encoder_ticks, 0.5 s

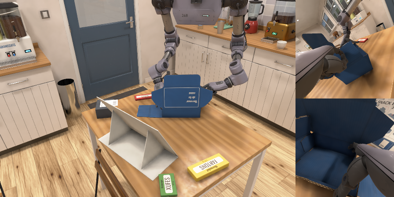R joints -32 -8 111 28 -53 -19, 248 -125 61, -12 41 -90, 98 17 -6, 96, tips 15 -38 107, 29 132 104, 5 133 105, -19 133 102, -45 125 81. L joints -30 9 117 67 -73 -83, 225 124 115, 9 -37 -93, -22 90 -38, 0, tips 33 -78 94, 27 -111 121, 5 -40 64, -11 -37 58, -27 -36 54. Torso joints 643. Base. Camera 1445 124 810, -82 -27 -51, -29 96 -4
1680,1953,3315,2365,1450,1836,96,15,-38,107,29,132,104,5,133,105,-19,133,102,-45,125,81,1702,2154,3385,2807,1218,1100,0,33,-78,94,27,-111,121,5,-40,64,-11,-37,58,-27,-36,54,643,0,0,2048

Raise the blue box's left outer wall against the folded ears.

1682,1957,3320,2367,1444,1841,96,15,-30,112,29,126,109,5,129,108,-18,125,109,-43,120,89,1702,2153,3385,2806,1217,1100,0,33,-78,94,26,-112,121,5,-39,64,-11,-37,58,-27,-36,54,643,0,0,2048
